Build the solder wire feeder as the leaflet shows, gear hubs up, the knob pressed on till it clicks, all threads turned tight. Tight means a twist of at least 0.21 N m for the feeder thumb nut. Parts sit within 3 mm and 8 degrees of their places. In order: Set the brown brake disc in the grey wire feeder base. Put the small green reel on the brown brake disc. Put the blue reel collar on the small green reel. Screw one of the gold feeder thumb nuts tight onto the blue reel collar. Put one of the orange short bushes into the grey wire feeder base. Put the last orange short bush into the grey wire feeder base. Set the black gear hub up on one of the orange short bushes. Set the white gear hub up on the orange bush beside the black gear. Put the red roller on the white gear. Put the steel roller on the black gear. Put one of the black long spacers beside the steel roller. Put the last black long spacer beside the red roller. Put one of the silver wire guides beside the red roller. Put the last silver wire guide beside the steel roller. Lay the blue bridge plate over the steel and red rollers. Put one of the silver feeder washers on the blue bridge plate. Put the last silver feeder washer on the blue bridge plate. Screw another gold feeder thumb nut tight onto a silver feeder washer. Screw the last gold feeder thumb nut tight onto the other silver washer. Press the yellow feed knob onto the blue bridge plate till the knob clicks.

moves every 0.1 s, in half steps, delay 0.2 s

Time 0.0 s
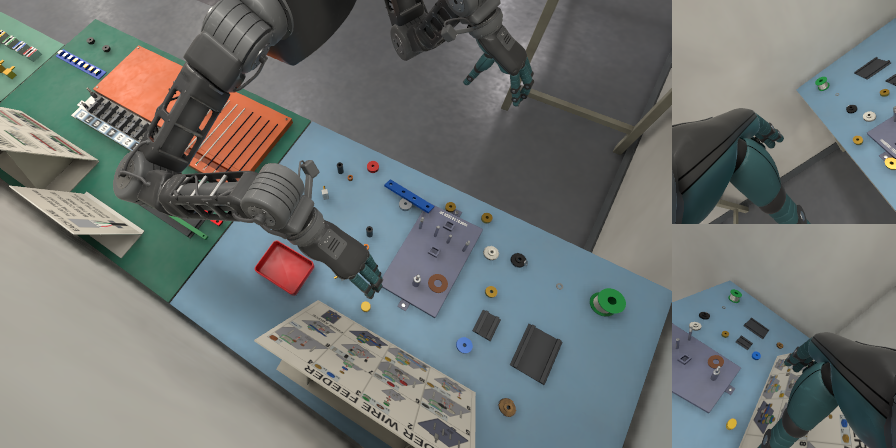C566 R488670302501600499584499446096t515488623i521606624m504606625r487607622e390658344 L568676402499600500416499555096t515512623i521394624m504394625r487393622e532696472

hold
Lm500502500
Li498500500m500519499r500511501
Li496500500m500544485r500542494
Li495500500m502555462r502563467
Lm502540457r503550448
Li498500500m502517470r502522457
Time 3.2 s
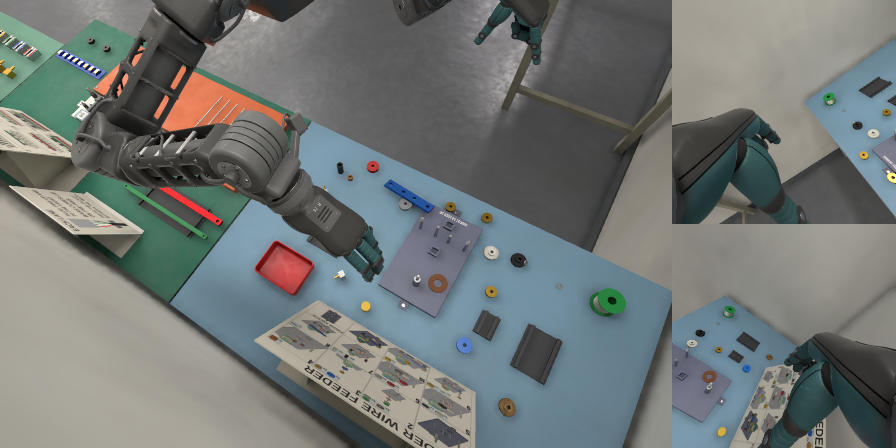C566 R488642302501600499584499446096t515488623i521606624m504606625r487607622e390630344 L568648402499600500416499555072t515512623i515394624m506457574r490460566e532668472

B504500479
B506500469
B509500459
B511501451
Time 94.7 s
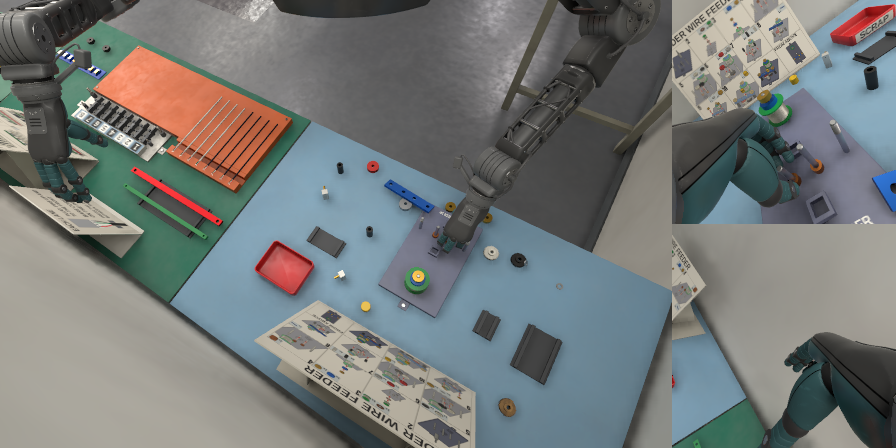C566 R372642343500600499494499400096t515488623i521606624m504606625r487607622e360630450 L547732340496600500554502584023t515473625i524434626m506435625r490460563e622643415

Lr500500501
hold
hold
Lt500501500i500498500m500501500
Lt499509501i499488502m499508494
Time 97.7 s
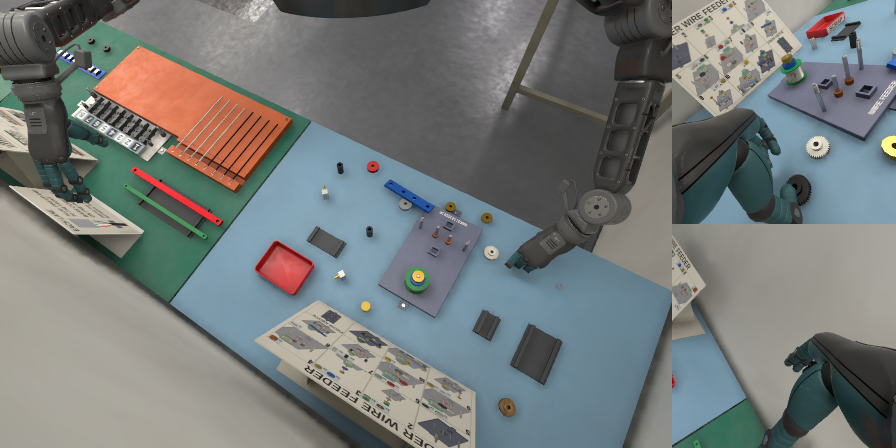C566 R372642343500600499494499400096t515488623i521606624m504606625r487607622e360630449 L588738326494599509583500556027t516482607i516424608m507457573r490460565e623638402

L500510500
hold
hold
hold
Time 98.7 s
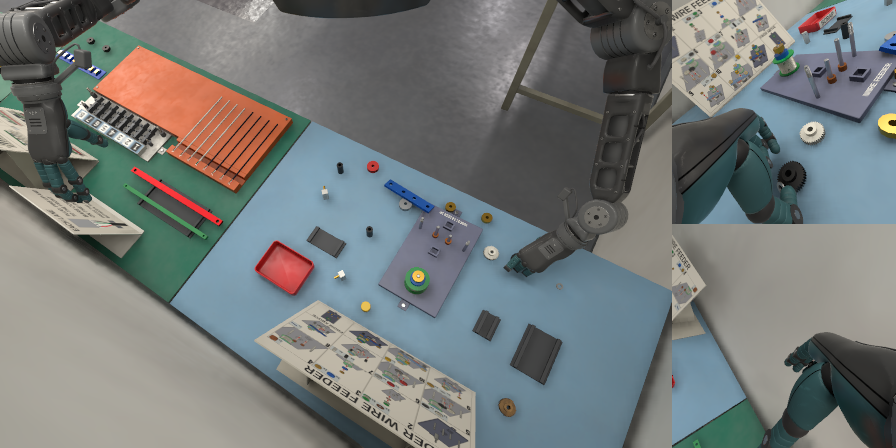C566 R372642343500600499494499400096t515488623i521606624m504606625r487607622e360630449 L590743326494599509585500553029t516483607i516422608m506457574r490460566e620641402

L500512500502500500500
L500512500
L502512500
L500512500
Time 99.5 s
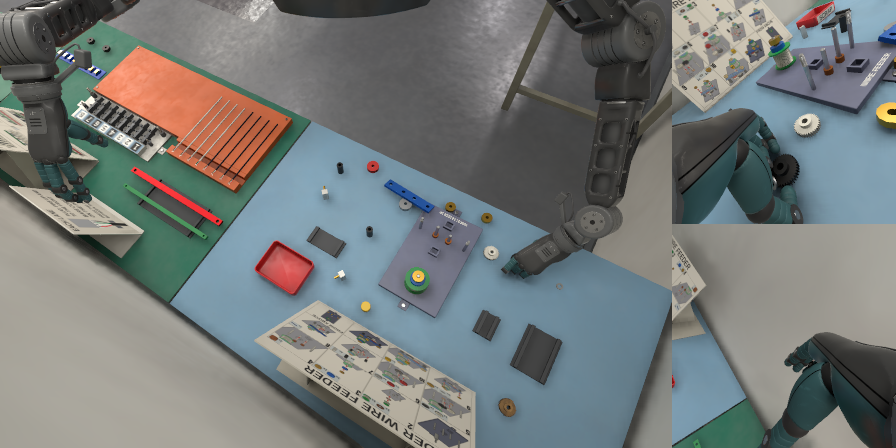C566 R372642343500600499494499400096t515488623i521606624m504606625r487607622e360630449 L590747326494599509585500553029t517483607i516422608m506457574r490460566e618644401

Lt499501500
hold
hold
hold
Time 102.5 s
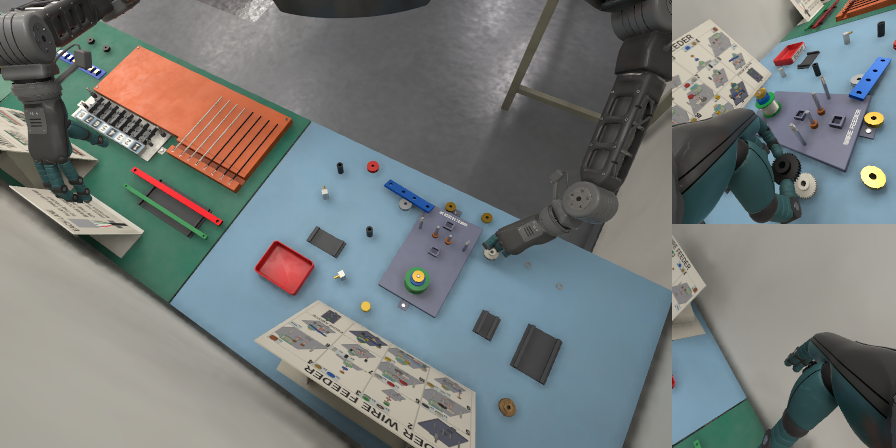C566 R372642343500600499494499400096t515488623i521606624m504606625r487607622e360630449 L570725334497599510596500529017t517476607i518432608m506455563r490458556e626631402

L392492535500530500500
L404506533500528500500
L425516526500524502500
L451528518500518502500
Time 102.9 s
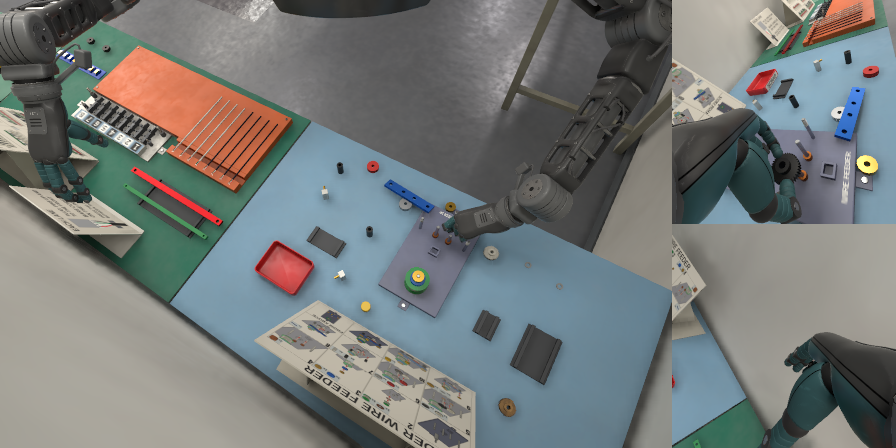C566 R372642343500600499494499400096t515488623i521606624m504606625r487607622e360630450 L548722341499599511600500507017t517476607i518432608m506455563r490458556e621637398

L474530509500514500500
hold
hold
L502500500
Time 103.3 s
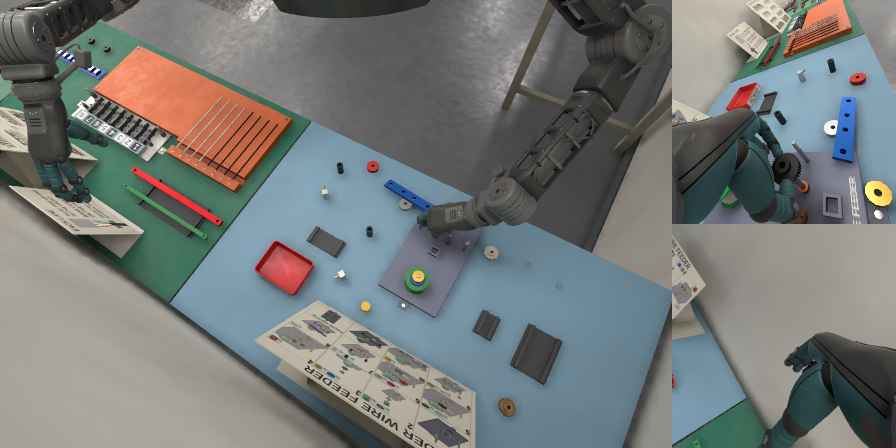C566 R372642343500600499494499400096t515488623i521606624m504606625r487607622e360630449 L539727344500599511600500495017t517476607i518432608m506455563r490458556e617642395

hold
hold
L500502496504500500500
L502508494508500498500
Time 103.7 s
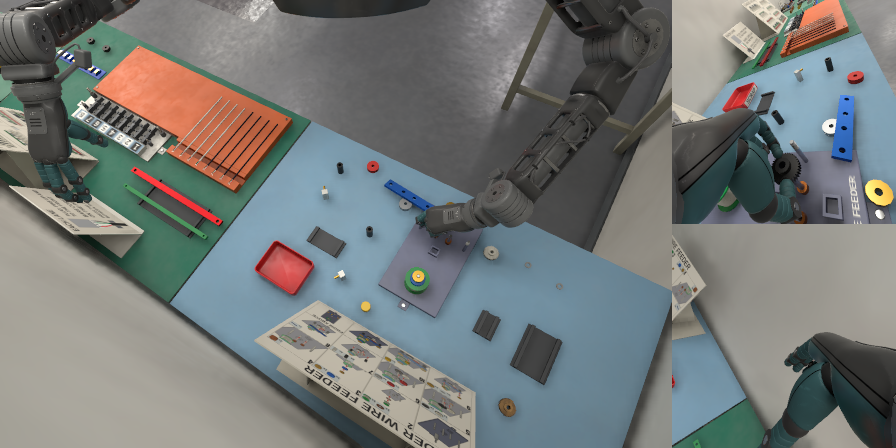C566 R372642343500600499494499400096t515488623i521606624m504606625r487607622e360630450 L539727344500599511600500495017t517476607i518432608m506455563r490458556e617642395

L502510494508500498500
L500512498
L500512500
L500512500
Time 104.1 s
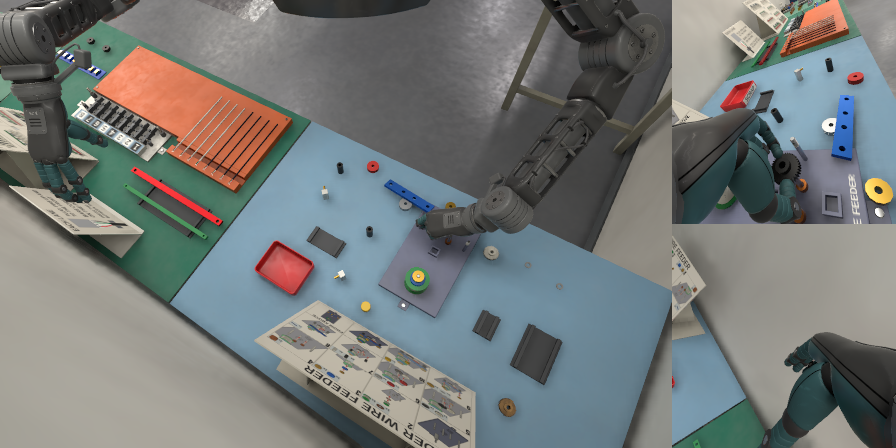C566 R372642343500600499494499400096t515488623i521606624m504606625r487607622e360630450 L539729344501599515600500495017t517476607i518432608m506455563r490458556e615644394

L500512500
L500512500
L500512500
L500512500
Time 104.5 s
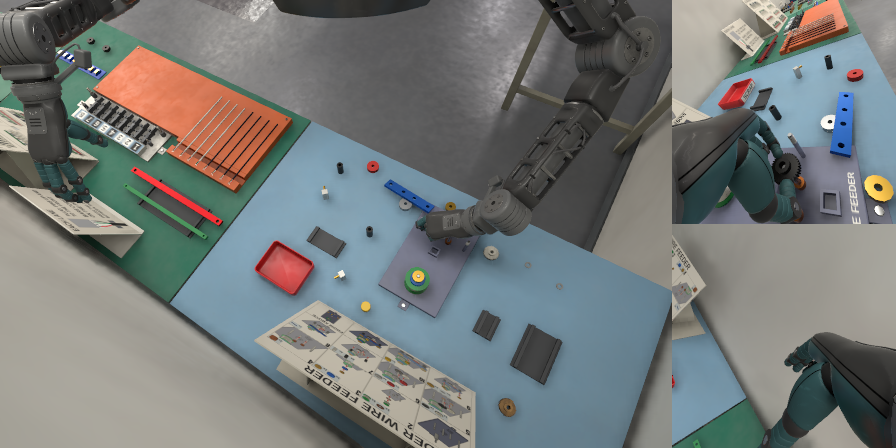C566 R372642343500600499494499400096t515488623i521606624m504606625r487607622e360630449 L539731344501599515600500495017t517476607i518432608m506455563r490458556e614645394

L500512500
L500512500
L500512500
L500512500
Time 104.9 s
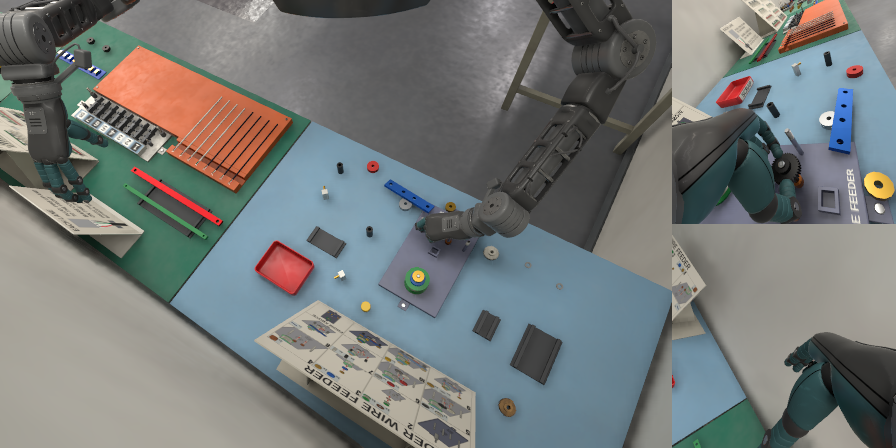C566 R372642343500600499494499400096t515488623i521606624m504606625r487607622e360630450 L539734344501599515600500495017t517476607i518432608m506455563r490458556e613646394

L500512500
L500512500
L500512500
L500512500
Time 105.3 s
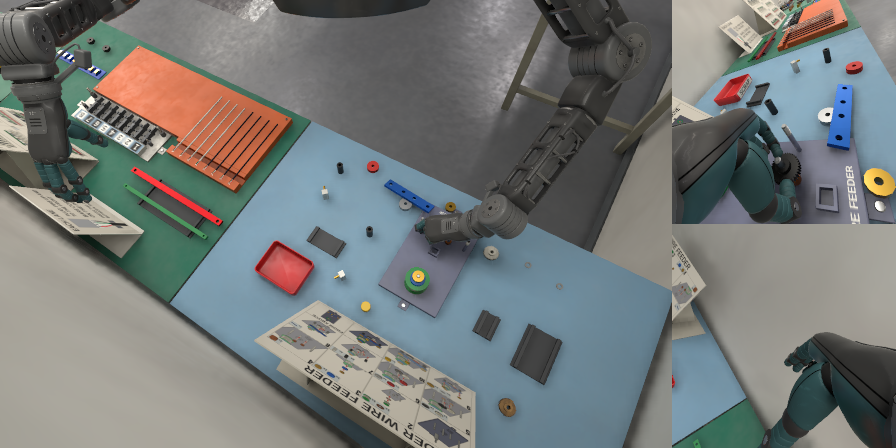C566 R372642343500600499494499400096t515488623i521606624m504606625r487607622e360630450 L539737344501599515600500495017t517476607i518432608m506455563r490458556e612647394

L500512500
L500512500
L500512500
L500512500
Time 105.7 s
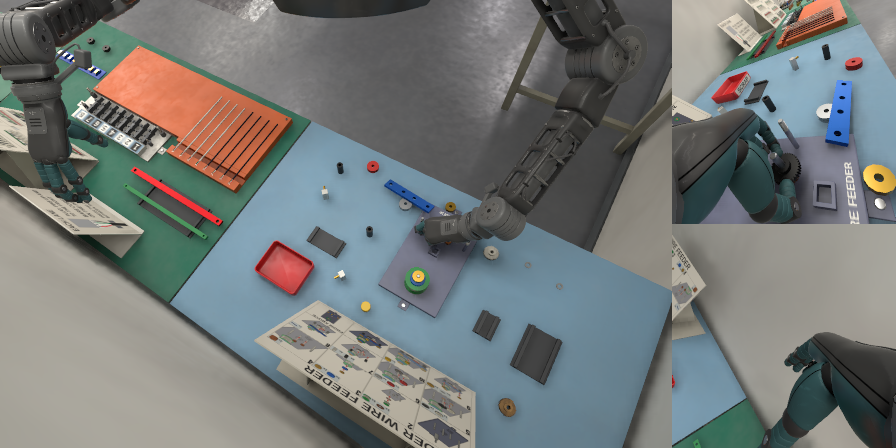C566 R372642343500600499494499400096t515488623i521606624m504606625r487607622e360630449 L539739344501599515600500495017t517476607i518432608m506455563r490458556e611648394

L500512500
L500512500
L500510500
L500500500
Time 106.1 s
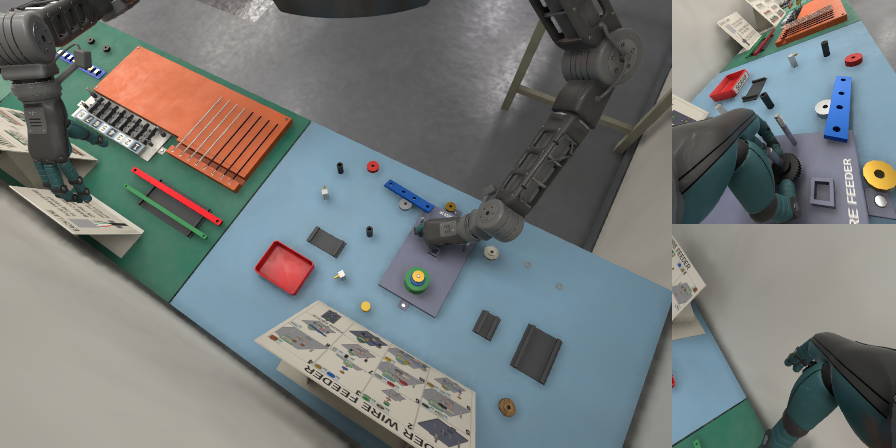C566 R372642343500600499494499400096t515488623i521606624m504606625r487607622e360630449 L539741344501599515600500495018t517476607i518432608m506455563r490458556e609650393

Lt502487495r500499500
hold
hold
hold
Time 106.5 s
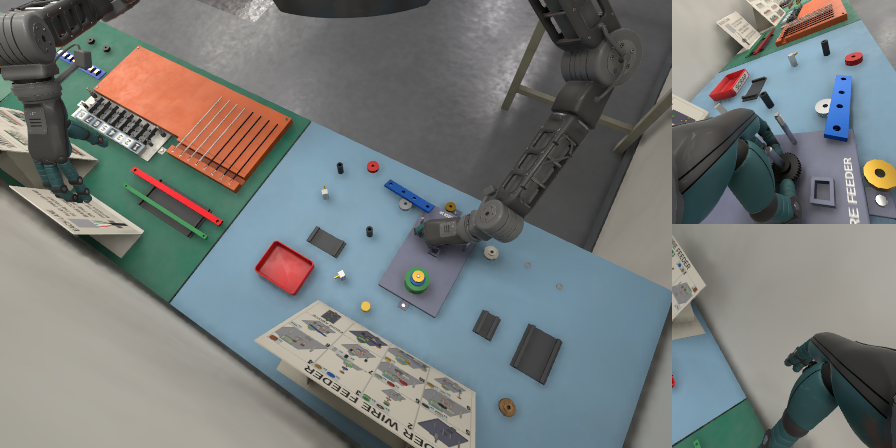C566 R372642343500600499494499400096t515488623i521606624m504606625r487607622e360630450 L539741344501599515600500495018t518476607i518432608m506455563r490457556e609650393

hold
L500498500t501489496i502512494
Lt500496499i500505498
Lt500501500i500499500
L500494500t500503500i500497500
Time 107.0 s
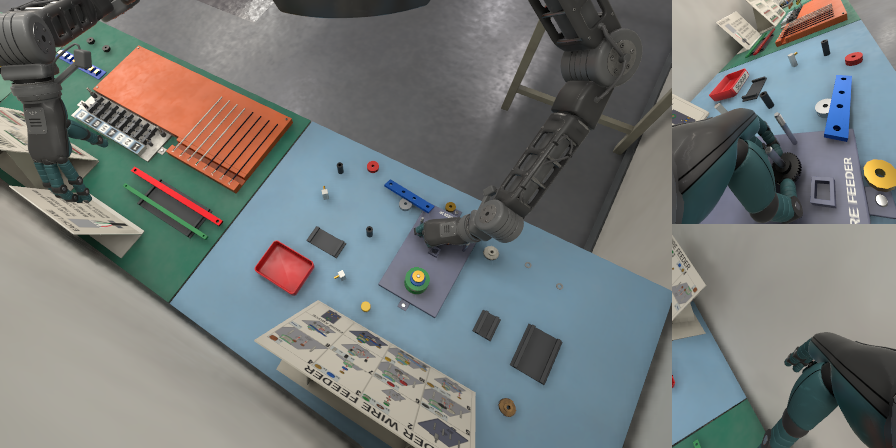C566 R372642343500600499494499400096t515488623i521606624m504606625r487607622e360630450 L539741344501599515600499495018t518476607i518432608m506455563r490457556e609650393

L500474500t499505500i500495500
L504450498500498500500t498508500i499490499m500501504r500502504
L516426495502494500500t498505500i498493499m500501507r500503506
L535414490502488500500m500501507r500503507
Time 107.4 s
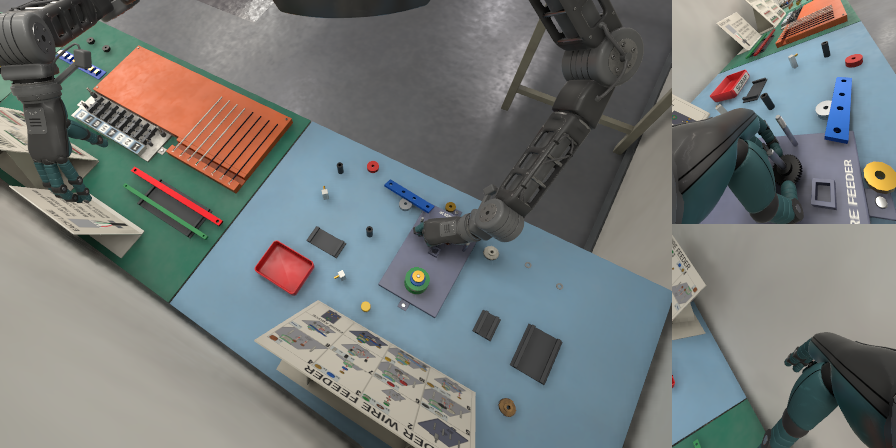C566 R372642343500600499494499400096t515488623i521606624m504606625r487607622e360630450 L539738344501599515600499495024t517481607i518428608m506455563r490457556e612647394

L559416479502482500500t500499500m500500506r500501505
L577428474504480500500m500500504r500500504
L590440468504478502500
L592456466504478502500m500500502
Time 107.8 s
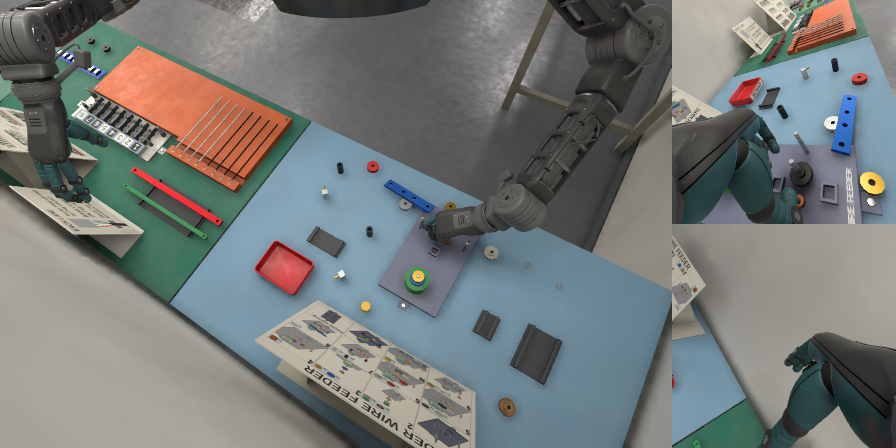C566 R372642343500600499494499400096t515488623i521606624m504606625r487607622e360630450 L550720340500599516600499506029t516484607i516422608m506457573r490460564e621637397

L592494468504478500500
L581536472504478500500
L559574479502478502500
L537594488502480502500e476538493
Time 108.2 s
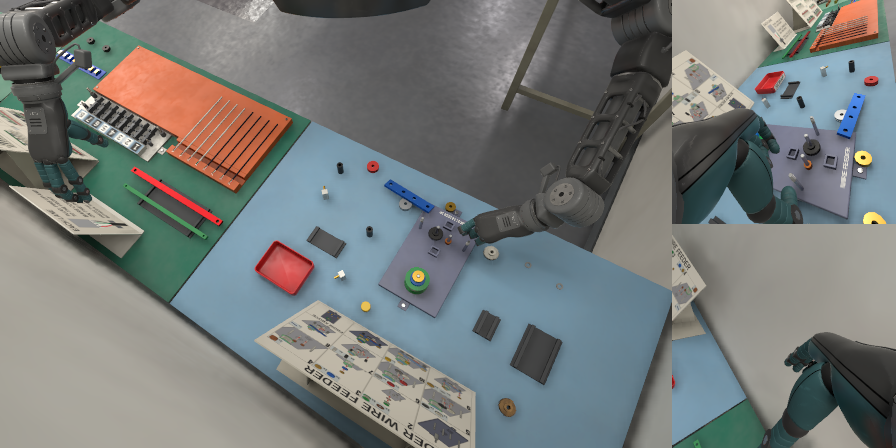C566 R372642343500600499494499400096t515488623i521606624m504606625r487607622e360630450 L566716334497598518598499519029t516483607i516422608m506457574r490460566e625632400

L518594495502482500500
L510582496502484498500
L504564498500488500500
L502546500500492500500
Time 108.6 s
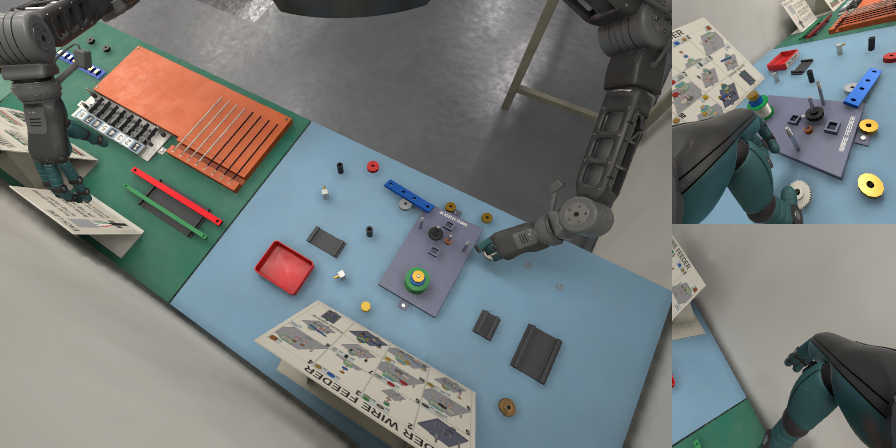C566 R372642343500600499494499400096t515488623i521606624m504606625r487607622e360630450 L573734332493598520594500533029t516483607i516422608m506457574r490460566e620640399

L500524500
hold
hold
hold
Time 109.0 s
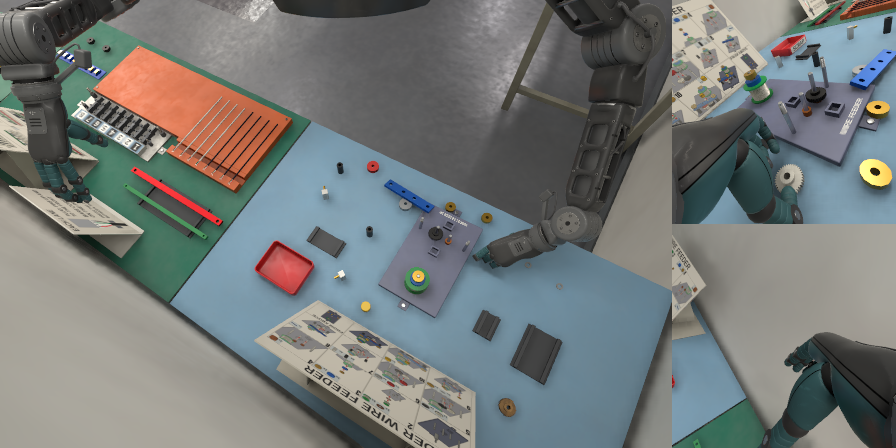C566 R372642343500600499494499400096t515488623i521606624m504606625r487607622e360630450 L573742332492598520593500537029t516483607i516422608m506457574r490460566e617644399

L502502500
L502506500
L502510500
L500510500
L500512500
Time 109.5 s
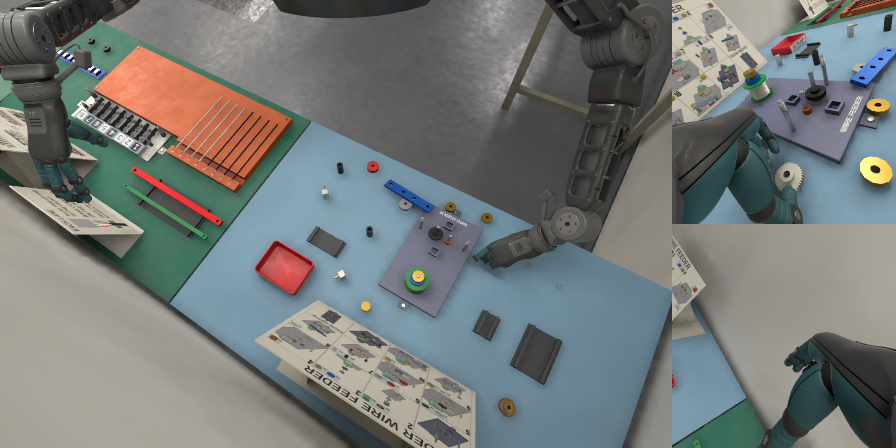C566 R372642343500600499494499400096t515488623i521606624m504606625r487607622e360630450 L573743332492598520593500537029t516483607i516422608m506457574r490460566e617644399

L500512502
L500512502
L500512500
L500512498
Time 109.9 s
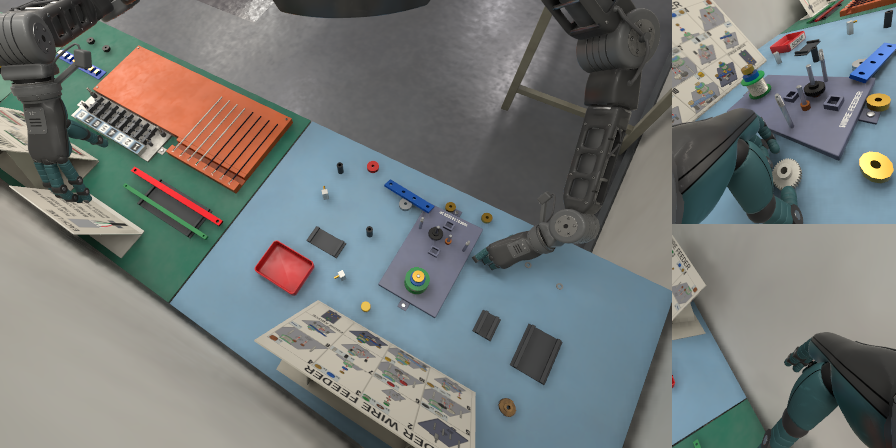C566 R372642343500600499494499400096t515488623i521606624m504606625r487607622e360630450 L573745332492598520593500537029t516483607i516422608m506457574r490460566e615645398

L500512498
L500512500
L500500500
hold
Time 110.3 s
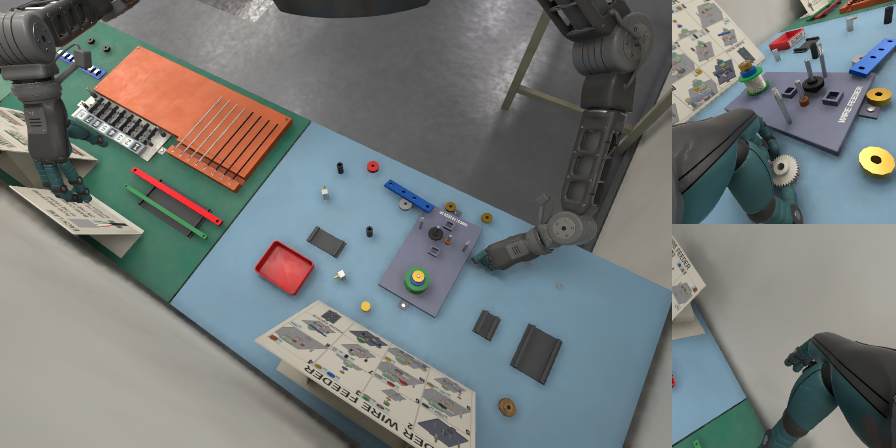C566 R372642343500600499494499400096t515488623i521606624m504606625r487607622e360630450 L573747332492598520593500537029t517483607i516422608m506457574r490460566e614647398

Lt498501500
Lt499500500
hold
hold
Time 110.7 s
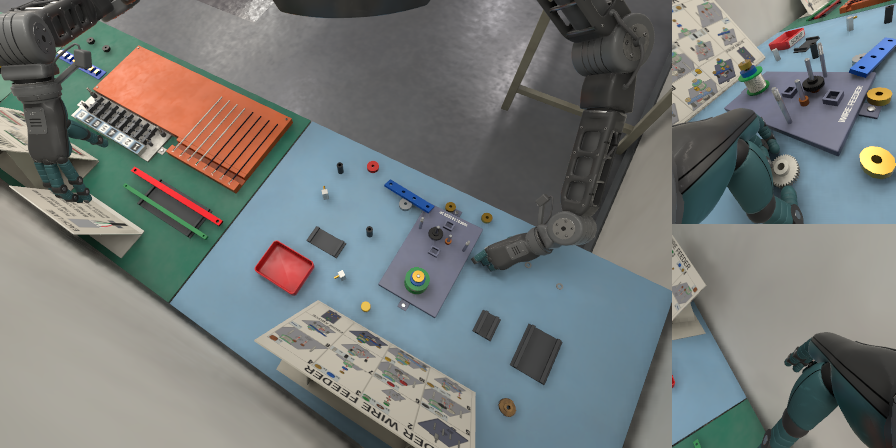C566 R372642343500600499494499400096t515488623i521606624m504606625r487607622e360630450 L573747332492598520593500537029t516483607i516422607m506457574r490460566e614647398

Lt500497500i500503500
Lt501494499i501505500
hold
Li501505500
Li500505500
Li500505500
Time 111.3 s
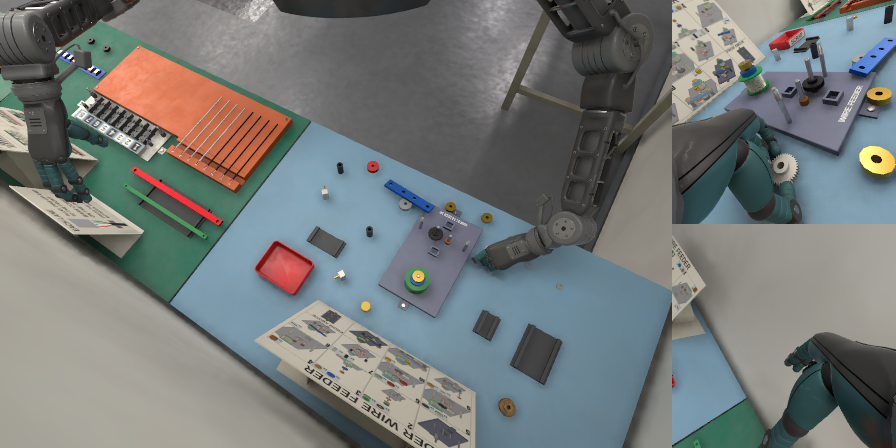C566 R372642343500600499494499400096t515488623i521606624m504606625r487607622e360630450 L573747332492598520593500537021t517478606i517428608m506457574r490460566e614647398

Lt500504500i499500500
Lt500499500i501503499m500500499
Lt500496499i501505498m500500497r500500497
Lt500493499i501507498
L500498500i501507498m500500497r500500497
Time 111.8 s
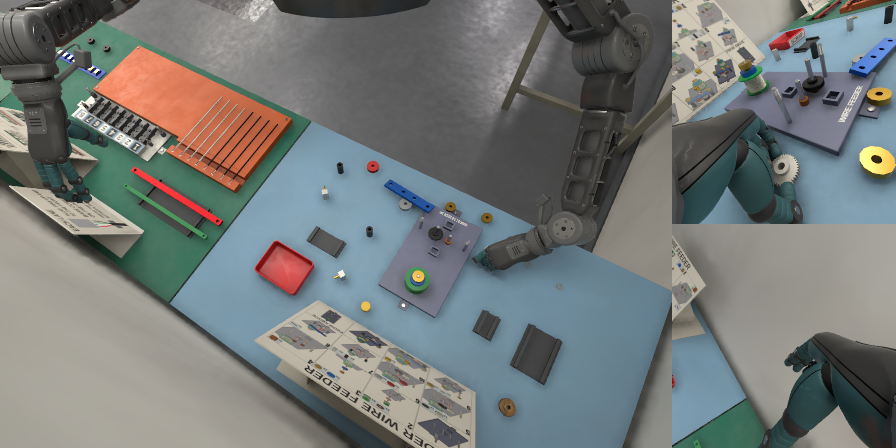C566 R372642343500600499494499400096t515488623i521606624m504606625r487607622e360630450 L573747332492598520593500537019t517478606i517432607m506457573r490460565e614647398

L500480502t501494498m500500497r500500497
L498456502t501493498i501507498m500500497
L496426502m500500497r500500497
L488404501i501508497m500500497r500499497
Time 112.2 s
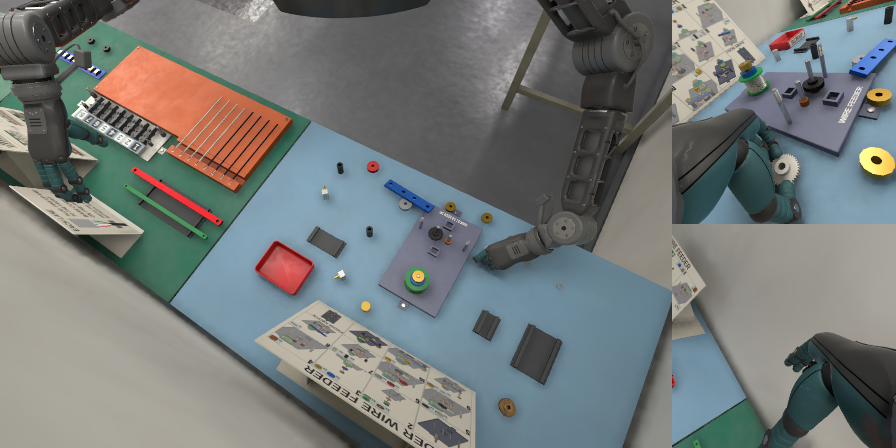C566 R372642343500600499494499400096t515488623i521606624m504606625r487607622e360630450 L573745332492598520593500537017t517477607i517432608m506457570r490460561e617644399

L470398509t500493497i502509496m500500497
L445406515t500491497i502510496m500500497r500499498
L421442524t500490496i502512495m500500497r500499498
L403482527t500488495i502513494m500499498e498500494
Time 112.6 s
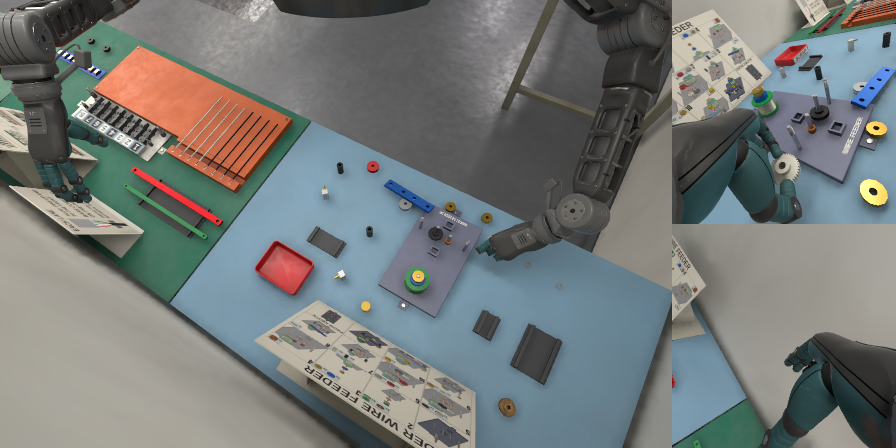C566 R372642343500600499494499400096t515488623i521606624m504606625r487607622e360630450 L568724333493598519593500537017t517476607i517432608m506457565r490459558e625634402

L407520525i502514494r500499499
L423538518m500499499
L451546514
L476542509
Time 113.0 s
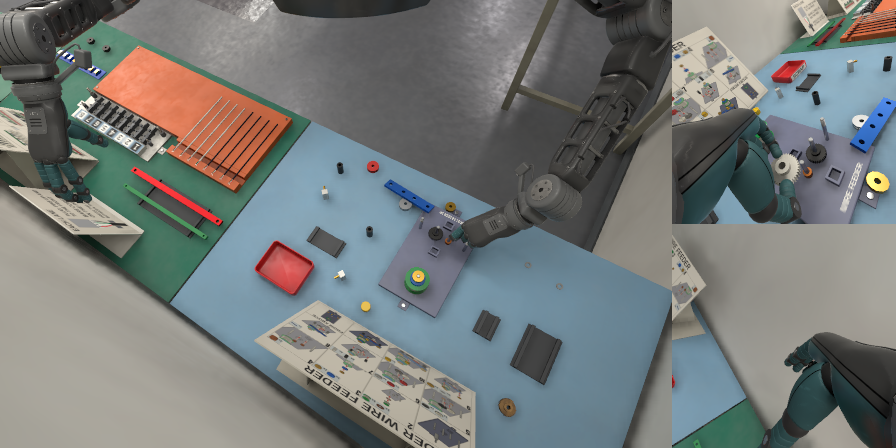C566 R372642343500600499494499400096t515488623i521606624m504606625r487607622e360630450 L552723338492598520593500537018t517476607i517432608m506456563r490457556e623637400

L494528504
L500512500
hold
hold
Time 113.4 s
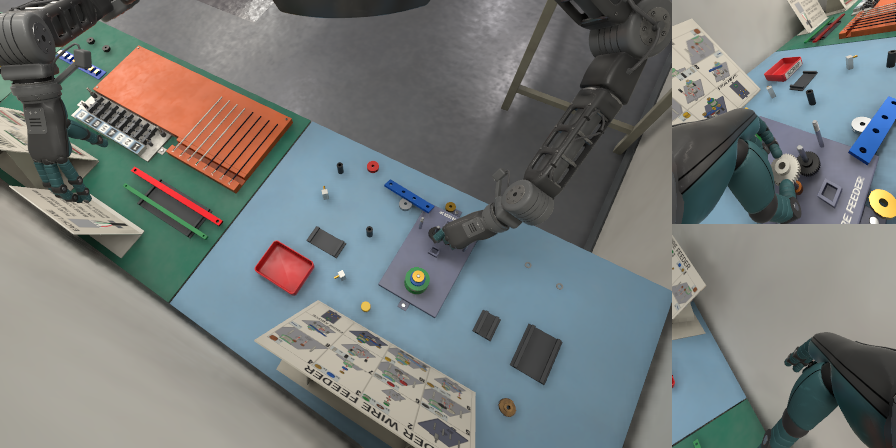C566 R372642343500600499494499400096t515488623i521606624m504606625r487607622e360630449 L547731340492598520593500537018t517476607i517432608m506455563r490457556e620641400

L500502498
L502506498504498496500
L502508496
L502510498504500496500
L500512500
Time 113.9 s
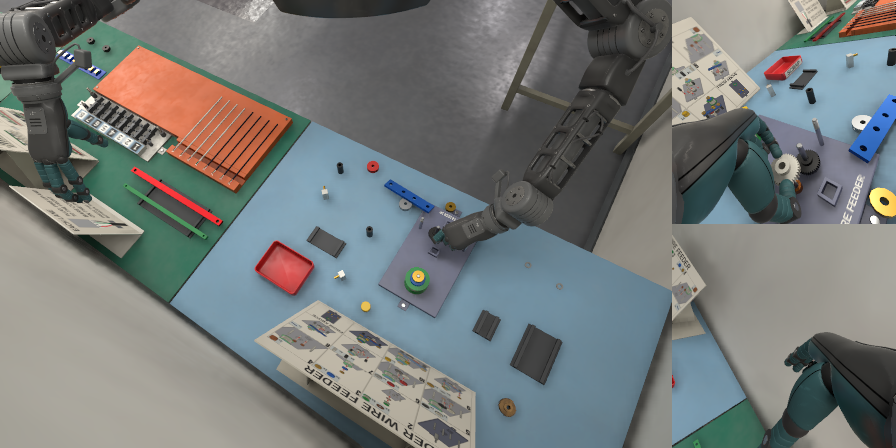C566 R372642343500600499494499400096t515488623i521606624m504606625r487607622e360630449 L547731339494598521592498538018t517476607i517432608m506455563r490457556e619641399

L500512500
L500512500
L500512500
L500514500
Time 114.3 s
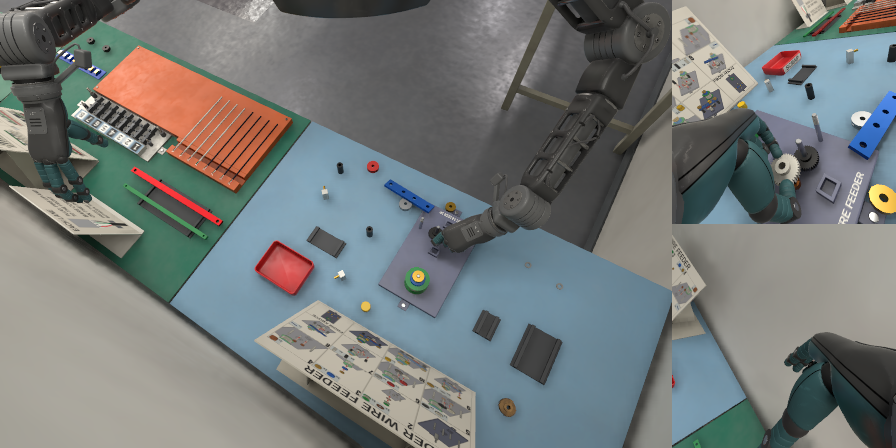C566 R372642343500600499494499400096t515488623i521606624m504606625r487607622e360630449 L547734339495597522593497538018t517476607i517432608m506455563r490457556e618643399

L500514500
L500512500
L500512500
L500512500
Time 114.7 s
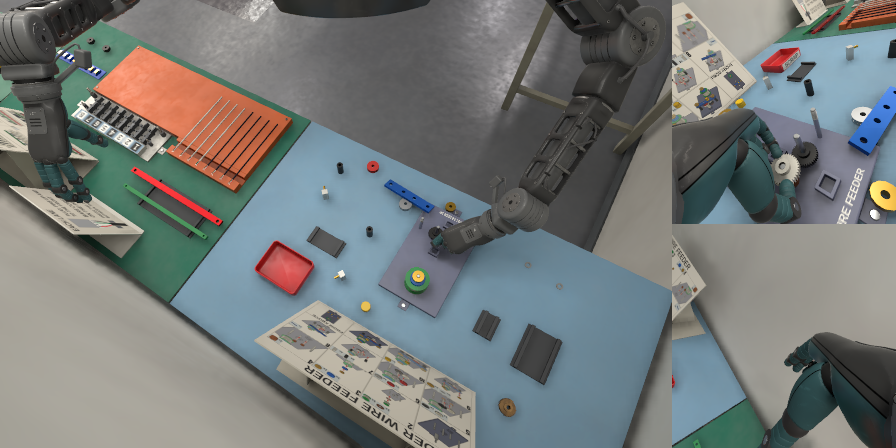C566 R372642343500600499494499400096t515488623i521606624m504606625r487607622e360630449 L547736339495597522593497538018t517476607i517432608m506455563r490457556e617644399

L500512500
L500512500
L500512500
L500512500
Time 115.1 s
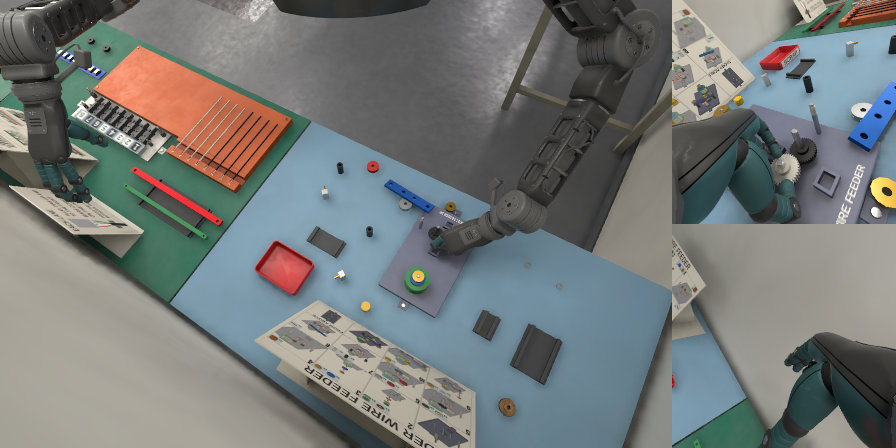C566 R372642343500600499494499400096t515488623i521606624m504606625r487607622e360630449 L547739339495597522593497538018t517476607i517432608m506455563r490457556e616645398

L500512500
L500512500
L500510500
L500500500t501487495
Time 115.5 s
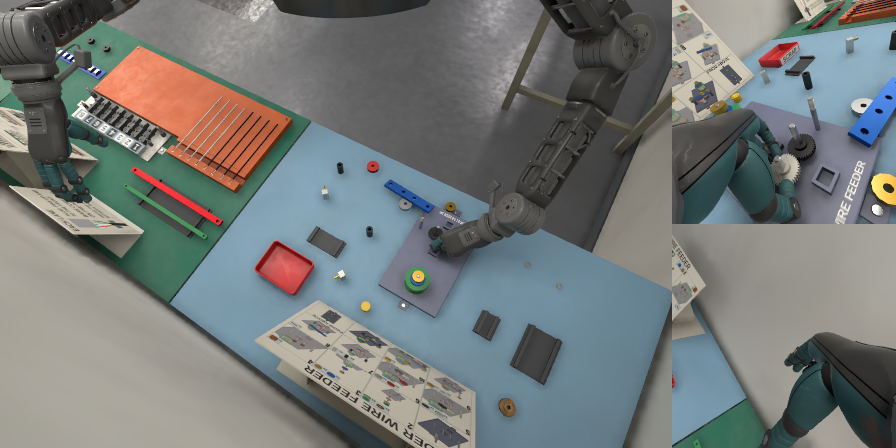C566 R372642343500600499494499400096t515488623i521606624m504606625r487607622e360630449 L547741339495597522593497538018t517476607i517432608m506455563r490457556e614647398

Lt501486495i503515494
hold
hold
hold
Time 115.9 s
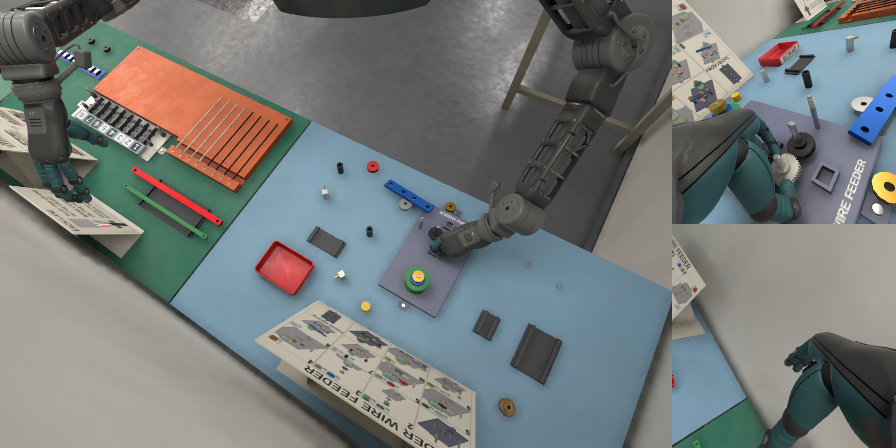C566 R372642343500600499494499400096t515488623i521606624m504606625r487607622e360630450 L547741339495597522593497538018t517476607i517432608m506455563r490457556e615647398

hold
L500498500t501488495i502513494
Lt500495498i500506498
Lt500501500i500499500
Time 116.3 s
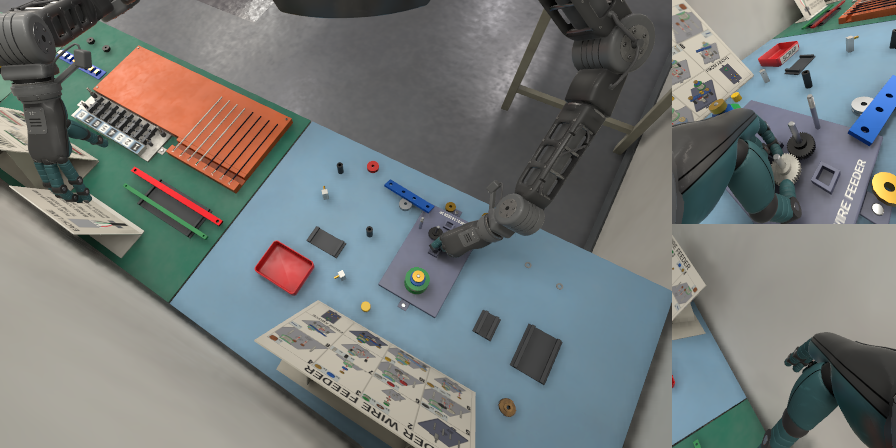C566 R372642343500600499494499400096t515488623i521606624m504606625r487607622e360630449 L547741339495597522593497538018t517476607i518432608m506455563r490457556e615647398

L500496500t500503500i500497500
L500474500t499505500i500495500
L498450502t498507500i499492499m500501504r500501504
L492424510t499504499i499494499m500502507r500501505
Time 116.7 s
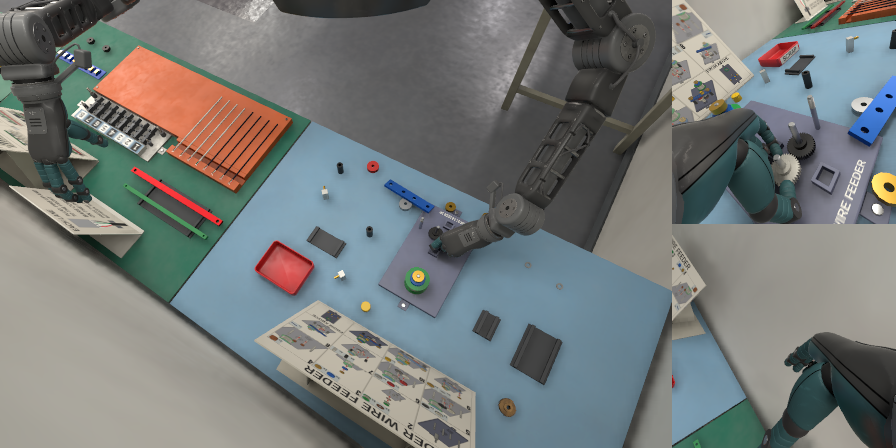C566 R372642343500600499494499400096t515488623i521606624m504606625r487607622e360630449 L547740339495597522593497538021t517478607i518430608m506455563r490457556e615646399

L481414525500502502500m500502507r500501505
L462426550500504502500m500500506r500501505
L446454573m500499504r500501505
L434482587500504502500m500499503
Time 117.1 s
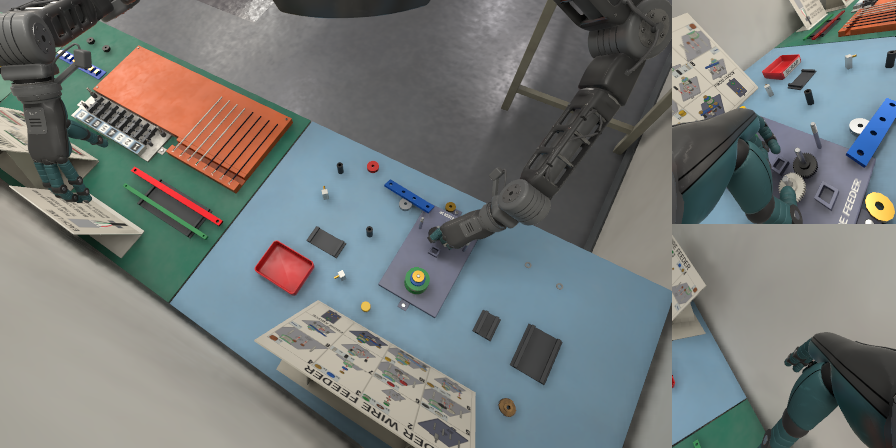C566 R372642343500600499494499400096t515488623i521606624m504606625r487607622e360630449 L543724344494597522593497537028t516483607i517423607m506457571r490459562e622638401

L432500589
L434516587498504502500m500500501
L434524587
L434528587
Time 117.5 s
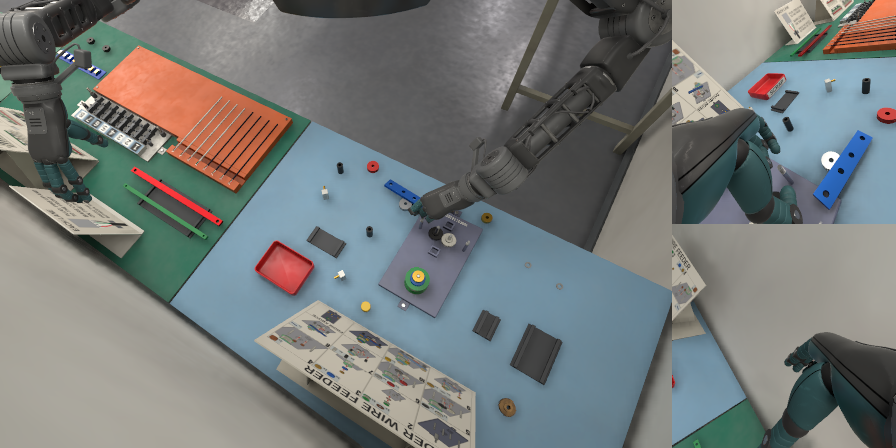C566 R372642343500600499494499400096t515488623i521606624m504606625r487607622e360630449 L530722361494598521594498534028t516483606i517423607m506456574r490459566e623638405

L434530587500504502500
L434532585
L436534585500504500500
L436536585
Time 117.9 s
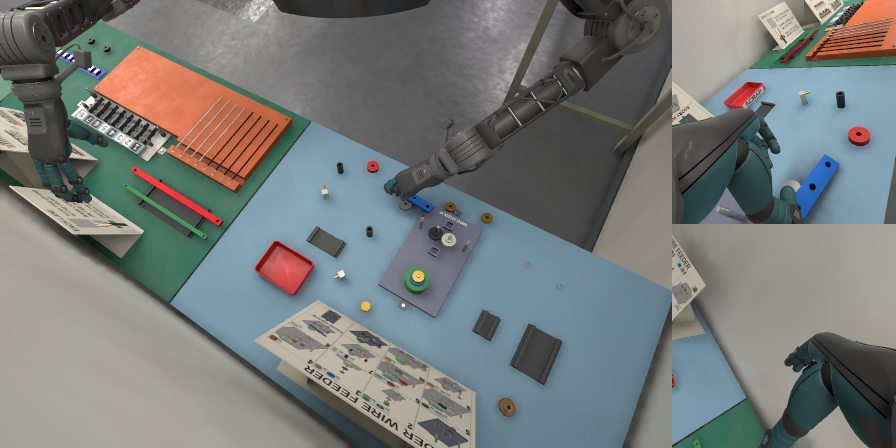C566 R372642343500600499494499400096t515488623i521606624m504606625r487607622e360630449 L519728377494598521595499533028t516483606i517423607m506457574r490459566e618646410

L440538581498504500500
L446538571
L457538556498502502500
L472536537
